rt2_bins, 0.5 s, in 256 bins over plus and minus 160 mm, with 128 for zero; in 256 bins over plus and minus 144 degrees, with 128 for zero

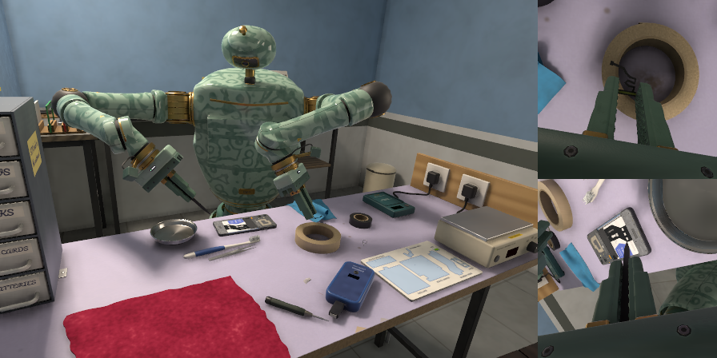R 519 -153 97, 3 71 -70, -1 -70 -71, 5. L 538 152 61, 27 49 -83, 88 -48 1, 18. Base. Camera 1277 -29 419, -94 9 -34, 8 100 5

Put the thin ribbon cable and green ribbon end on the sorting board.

0 128 128 128 128 128 128 255 160 191 128 128 128 146 217 128 128 128
